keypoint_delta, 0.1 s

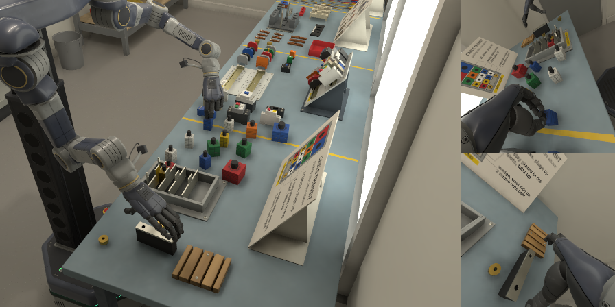R -169 862 734, -4 100 -8, 91 0 -41, 96, tips 15 -36 106, 21 130 107, 4 130 108, -12 131 105, -31 124 85. L -44 887 1326, 0 100 0, -15 0 99, 10, tips 15 -35 125, 23 -60 125, 6 -59 125, -10 -40 66, -21 -39 60. Base. Camera 960, 3 63 77, 100 -5 0

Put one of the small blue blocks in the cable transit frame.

R500500500t500501501i500500500m500500500r500500500l500501499 L500503500502500491499500511t500499500i500505500m500505500r500500500l501500499 B500500500
